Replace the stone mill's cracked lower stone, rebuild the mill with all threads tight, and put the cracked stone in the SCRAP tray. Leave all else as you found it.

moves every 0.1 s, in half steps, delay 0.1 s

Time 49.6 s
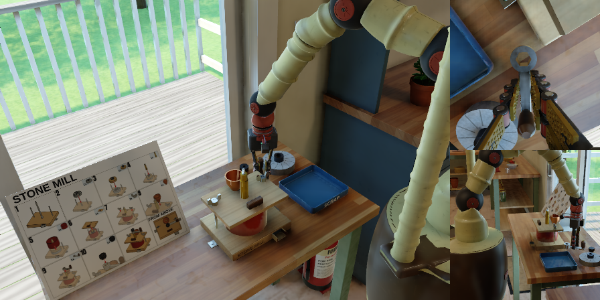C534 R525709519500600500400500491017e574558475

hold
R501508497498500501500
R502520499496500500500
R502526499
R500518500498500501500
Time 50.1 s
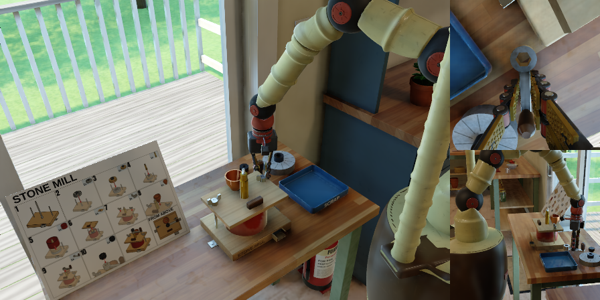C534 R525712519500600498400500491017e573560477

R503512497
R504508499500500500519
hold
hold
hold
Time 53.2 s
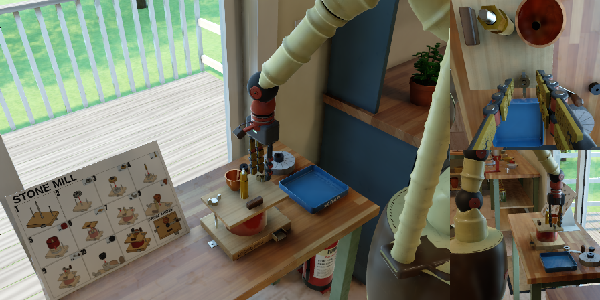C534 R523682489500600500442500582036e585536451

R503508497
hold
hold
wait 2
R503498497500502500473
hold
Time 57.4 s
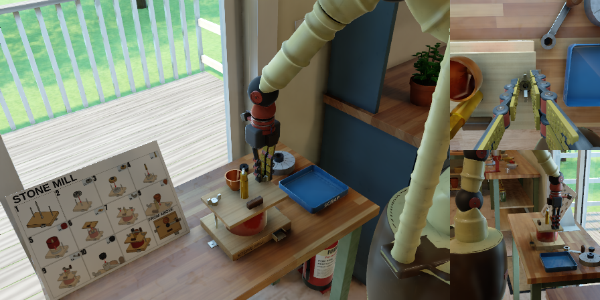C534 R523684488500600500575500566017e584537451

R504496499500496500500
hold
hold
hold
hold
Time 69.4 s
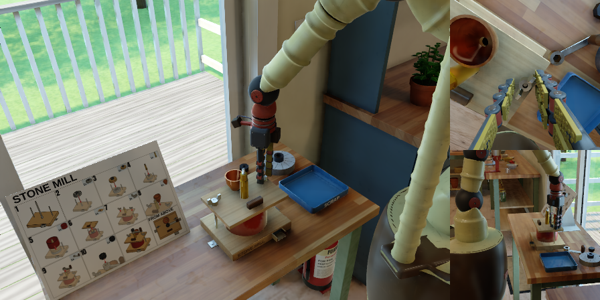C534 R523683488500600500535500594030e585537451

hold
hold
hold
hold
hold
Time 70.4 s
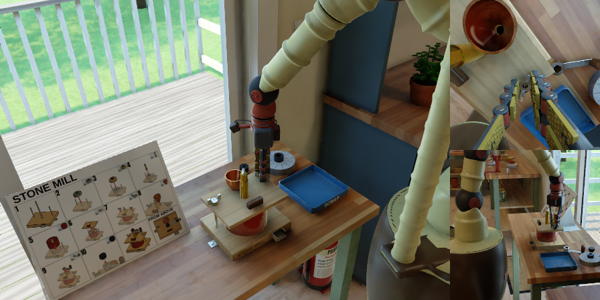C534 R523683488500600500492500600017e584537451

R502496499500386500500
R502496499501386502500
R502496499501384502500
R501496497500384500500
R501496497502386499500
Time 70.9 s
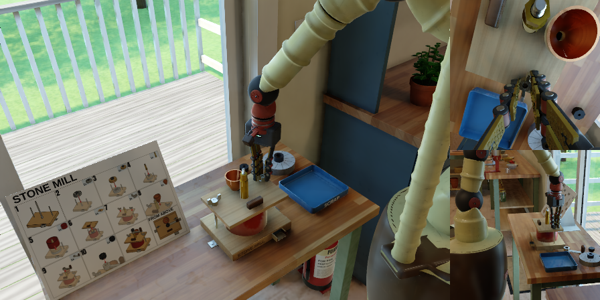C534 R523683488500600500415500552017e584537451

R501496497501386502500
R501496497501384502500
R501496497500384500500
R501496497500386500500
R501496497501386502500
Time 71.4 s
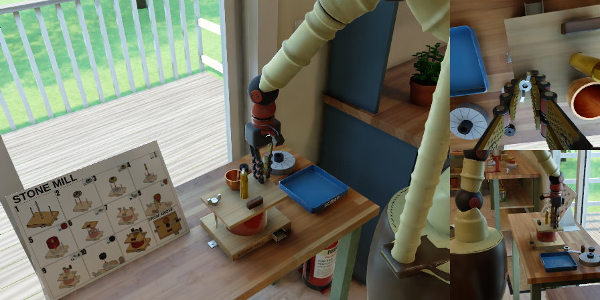C534 R523683488500600500418500442017e584537451

R501496497501386502500
R501496497500384500500
R501496497502384499500
R501496497501386502500
R501496497501386502500
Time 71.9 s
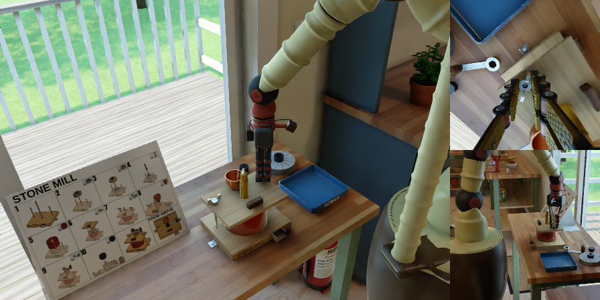C534 R523683488500600500510500400017e584537451

R501496497501386502500
R501496497503384501500
R503496497503384501500
R503496497501386502500
R503496497500386500500
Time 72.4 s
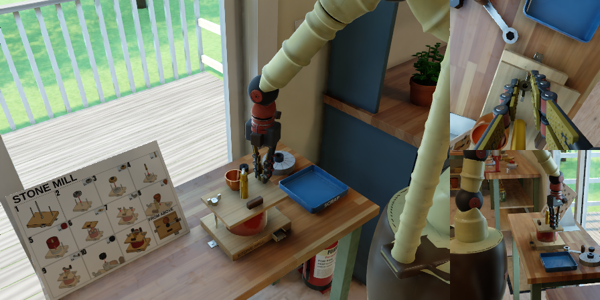C534 R523683488500600500591500459017e585537451

R503496497500386500500
R503496497501386502500
R503496497501386502500
R503496497500392500537
R503496497500432500500
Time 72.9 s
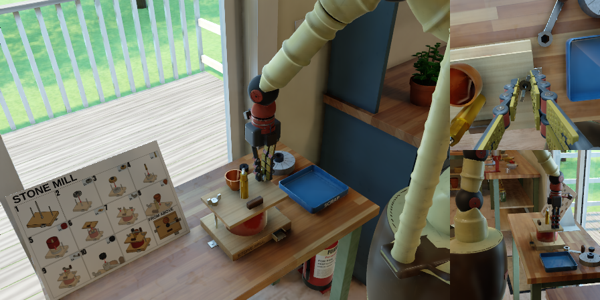C534 R523683488500600500581500558017e585537451

R503496497501474502500
Re484496508
hold
hold
hold
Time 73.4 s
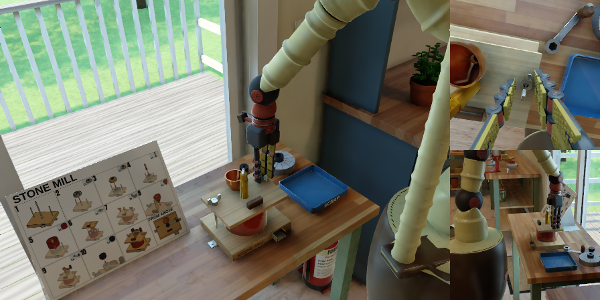C534 R523683488500600500567500574034e584536451

hold
hold
hold
R502496499500508500500
R502496499500546500500
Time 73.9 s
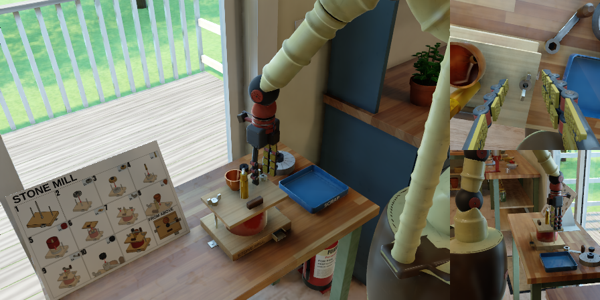C534 R523683488500600500568500574054e584536451

R502496499500588500500
R504496499500610500500
R504496499500614500500
R502498499498616501500
R501498497498616501500
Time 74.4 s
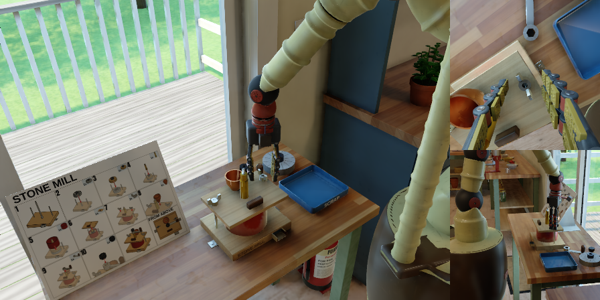C534 R523683488500600500600500508054e584536451

R502496499500614500500
R504496499500614500500
R504496499500614500500
R504496499500614500500
R501496497500614500500
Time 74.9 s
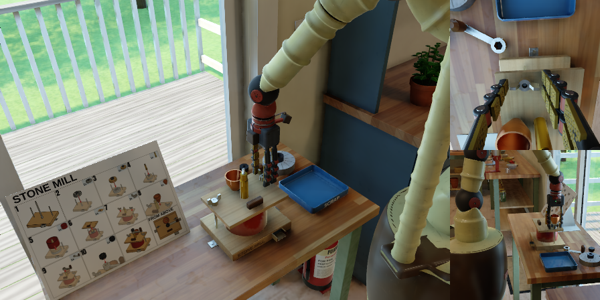C534 R523683488500600500556500417054e584536451

R501496497498614501500
R502498499498614501500
R504496499500616500500
R504496499500616500500
R502496499500614500500e490500506
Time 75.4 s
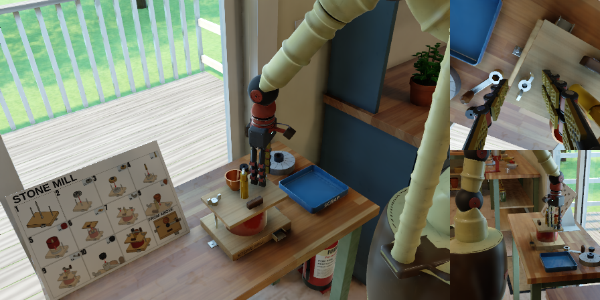C534 R523683488500600500456500410054e584536451

R502498499498614501500
R502496499498614501500
R504498499500614500500
R503496497500614500500
R503496497500614500500
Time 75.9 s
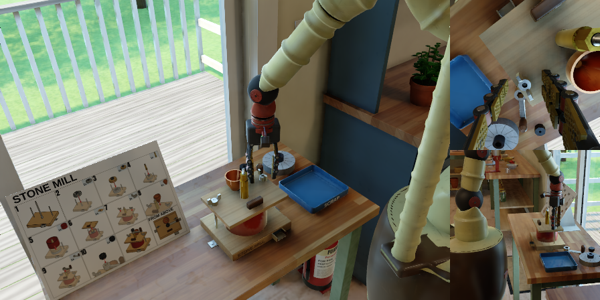C534 R523683488500600500400500504054e584536451

R504496499500614500500
R502496499501614502500
R501496497501614502500
R503496497498614501500
R504496499498614501500
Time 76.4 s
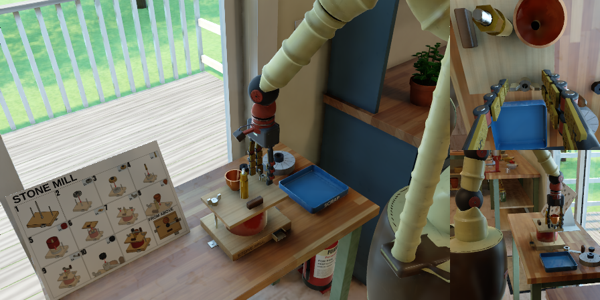C534 R523683488500600500454500589054e584536451

R502498499500616500500
R502496499500608500460
R501496497500568500460
R502496499500524500460
hold
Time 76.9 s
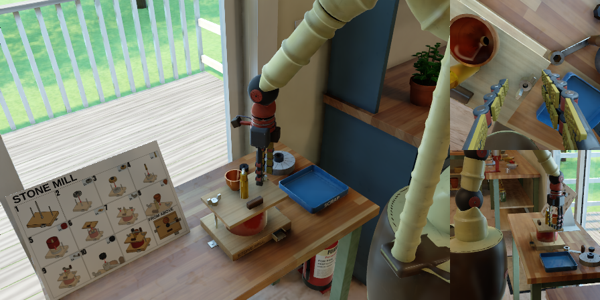C534 R523683488500600500535500594054e584536451

R502496499501500502460
R504496499501500502464
hold
hold
hold
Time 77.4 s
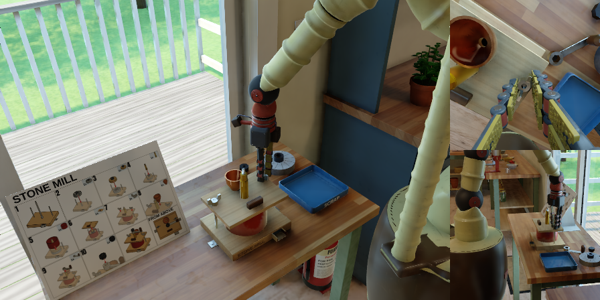C534 R523683488500600500535500594020e584536451

hold
hold
hold
hold
hold
R501496497500454500500
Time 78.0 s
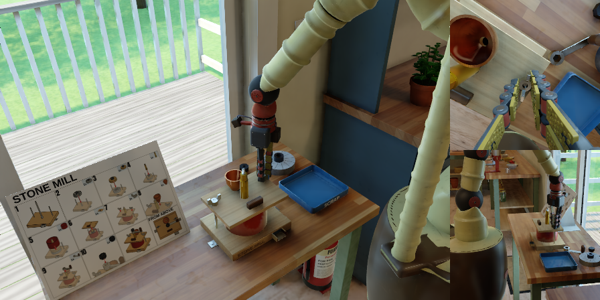C534 R523683488500600500535500594017e584536451

R501496497502406499500
R501496497502386499500
R502496499502386499500
R502496499500386500500
R502496499500384500500
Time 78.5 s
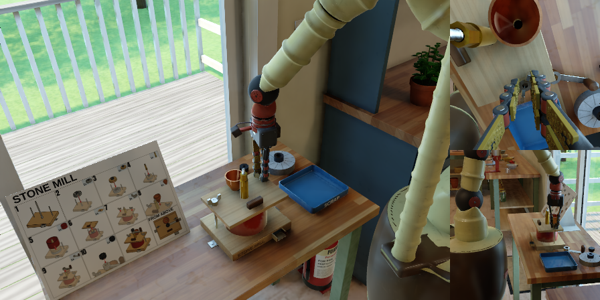C534 R523683488500600500472500596017e584536451

R501496497503384501500
R501496497503386501500
R501496497502386499500
R501496497500384500500
R501496497500384500500
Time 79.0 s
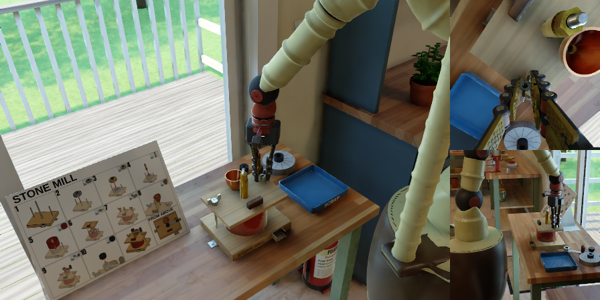C534 R523683488500600500403500523017e584536451

R501496497500386500500
R501496497500386500500
R501496497500386500500
R501496497500384500500
R501496497503384501500
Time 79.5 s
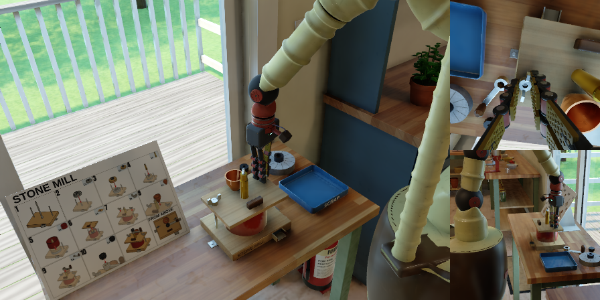C534 R523683488500600500432500427017e584536451

R501496497503386501500
R501496497502386499500
R501496497502386499500
R503496497500384500500
R503496497500384500500
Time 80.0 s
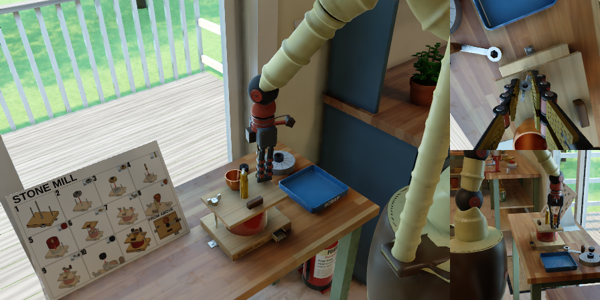C534 R523683488500600500540500408017e584536451

R503496497503386501500
R503496497501386502500
R503496497500386500500
R503496497502384499500
R503496497500384500500
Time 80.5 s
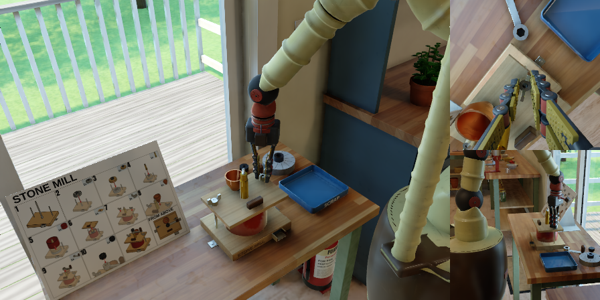C534 R523683488500600500599500489017e584536451

R503496497500386500500
R503496497500394500537
R503496497500432500500
R504496499500474500500
hold
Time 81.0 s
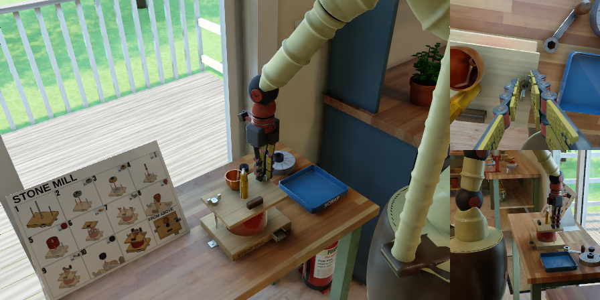C534 R523683488500600500569500573017e584536451

hold
R502496499
hold
hold
hold
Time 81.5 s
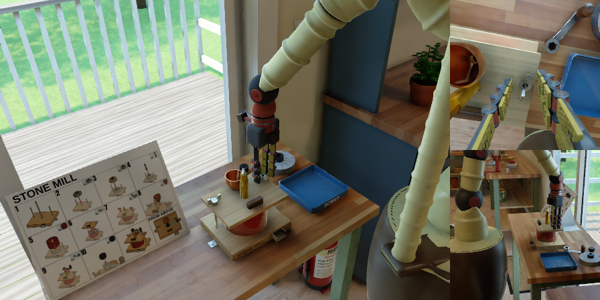C534 R523683488500600500567500574044e584536451

hold
R503496497501508502500
R503496497501548502500
R502496499500590500500
R502496499500612500500
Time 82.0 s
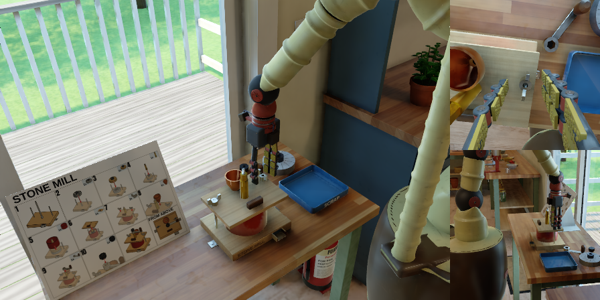C534 R523683488500600500577500564054e585536451

R502498499500616500500
R504496499498618501500
R504496499498618501500
R502496499500616500500
R501498497500616500500
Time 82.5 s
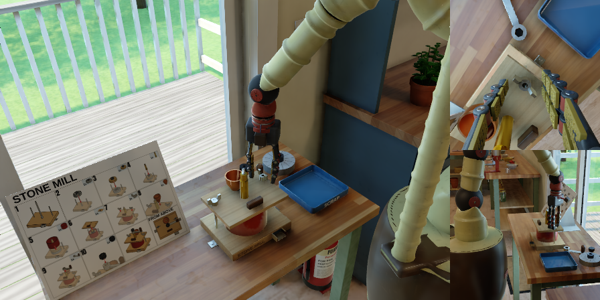C534 R523683488500600500593500464054e585536451

R501496497500618500500
R504496499500618500500
R504496499500616500500
R504498499498616501500
R502496499498616501500
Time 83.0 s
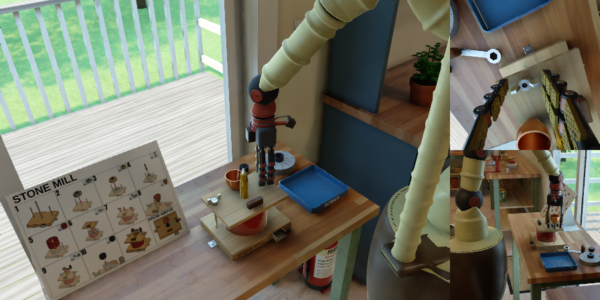C534 R523683488500600500513500401054e584536451

R502496499500616500500
R502496499500616500500
R503496497500610500460
R504496499500570500460
R504496499501526502460
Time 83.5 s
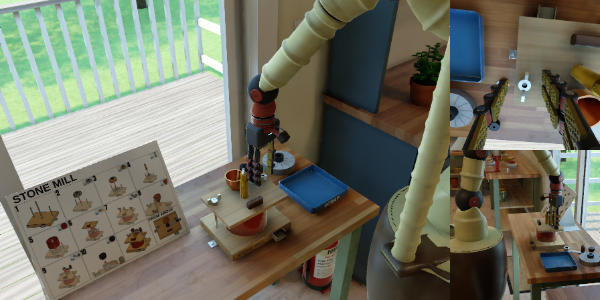C534 R523683488500600500420500440054e584536451

hold
hold
R501498497500500500460
R501498497500500500464
hold
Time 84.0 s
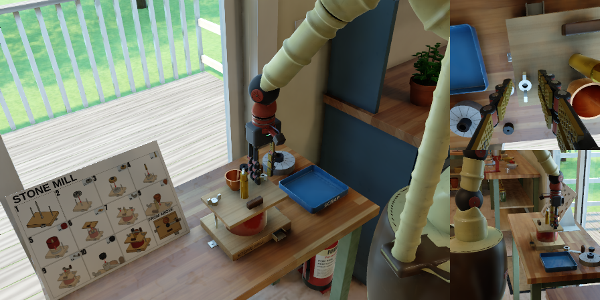C534 R523683488500600500414500449038e585536451

hold
hold
hold
hold
hold
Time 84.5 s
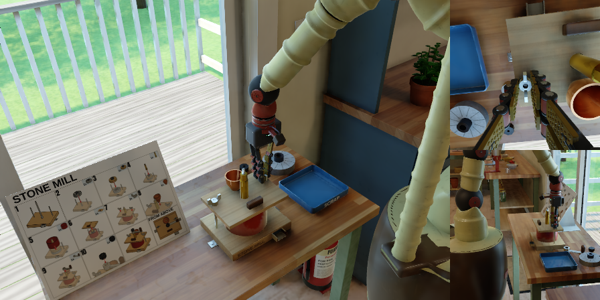C534 R523683488500600500414500449018e585536451

hold
hold
hold
R501494497500458500500
R501494497500416500500
R501494497500398500500
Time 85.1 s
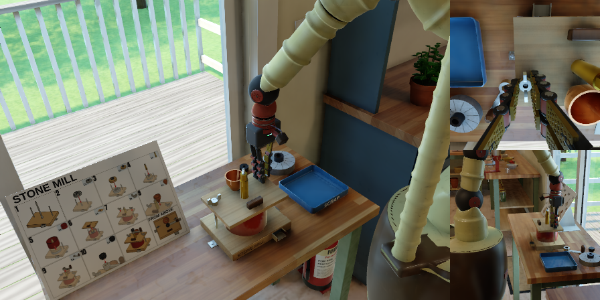C534 R523683488500600500426500433017e585536451

R501494497500396500500
R501494497500396500500
R500494496500396500500
R500494496502396499500
R500494496502396499500
